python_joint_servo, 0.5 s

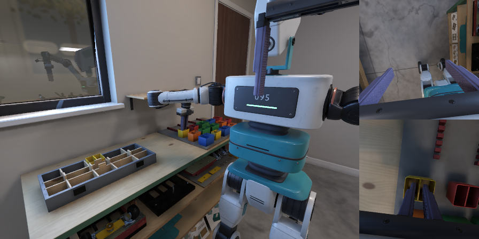R joints 83 53 99 122 -77 -89 -85, -76 -581 62, 0 -14 -99, -100 1 0, 17. L joints 152 23 -124 79 -36 100 -136, 414 150 413, 0 0 -100, 0 -100 0, 128. Torso joints 384. Base. Camera 753 197 443, -69 -68 -26, -70 72 -2
right.servo_j([1.450, 0.919, 1.731, 2.127, -1.339, -1.545, -1.479])
right.gripper.move(0.017)
left.servo_j([2.660, 0.393, -2.162, 1.383, -0.622, 1.748, -2.375])
left.gripper.move(0.128)
torso.move(0.384)
base.move(0.000, 0.000, 0.000)

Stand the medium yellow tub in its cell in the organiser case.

right.servo_j([1.451, 0.919, 1.756, 2.119, -1.326, -1.520, -1.477])
right.gripper.move(0.000)
